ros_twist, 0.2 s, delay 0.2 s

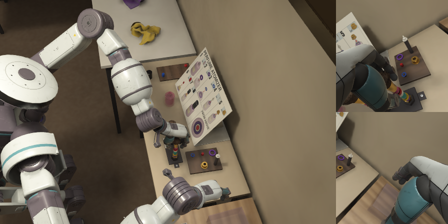R 619 -597 296, 0 0 -100, 100 0 0, 119, tips 21 -14 152, 30 130 154, 6 130 155. L 673 -264 131, 0 -1 -100, -100 8 0, 31, tips 21 -32 153, 34 -83 154, 9 -83 154. Camera 306 -910 1409, 26 53 -81, 91 -41 3

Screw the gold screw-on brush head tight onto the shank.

right_twist: {linear: {x: 0.000, y: 0.000, z: 0.000}, angular: {x: 0.00, y: 0.00, z: 0.00}}
right_gripper: {position: 0.119}
right_thumb: {thumb_x: 0.000, thumb_y: 0.000, thumb_z: 0.000}
right_index: {index_x: 0.000, index_y: 0.000, index_z: 0.000}
right_middle: {middle_x: 0.000, middle_y: 0.000, middle_z: 0.000}
left_twist: {linear: {x: -0.007, y: -0.007, z: 0.006}, angular: {x: 0.01, y: 0.02, z: 2.01}}
left_gripper: {position: 0.031}
left_thumb: {thumb_x: 0.000, thumb_y: 0.000, thumb_z: 0.000}
left_index: {index_x: 0.000, index_y: 0.000, index_z: 0.000}
left_middle: {middle_x: 0.000, middle_y: 0.000, middle_z: 0.000}
